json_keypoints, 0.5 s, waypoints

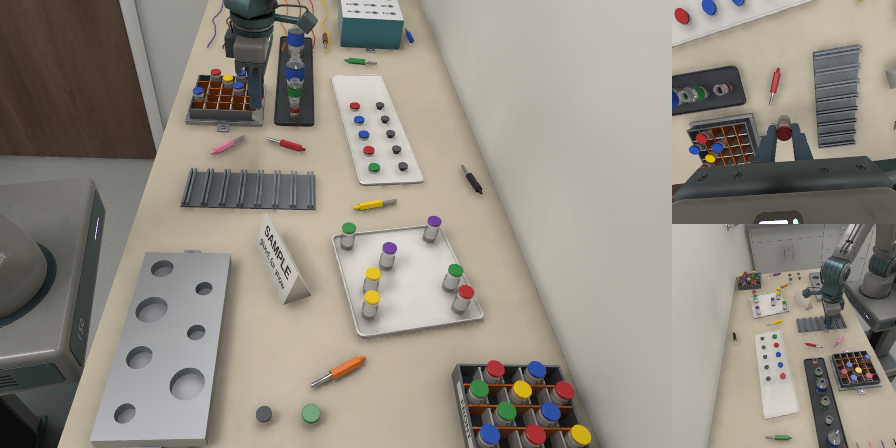R 464 261 119, 0 0 -100, -24 -97 0, 20. Camera 404 -495 587, 20 66 -72, 97 -22 7
{"arm": {"points": [464.3, 260.9, 238.6, 468.8, 281.0, 118.7, 459.1, 241.9, 118.5]}}

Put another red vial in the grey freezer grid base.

{"arm": {"points": [412.2, 394.1, 223.0, 414.6, 412.8, 103.1, 408.3, 376.9, 102.9]}}
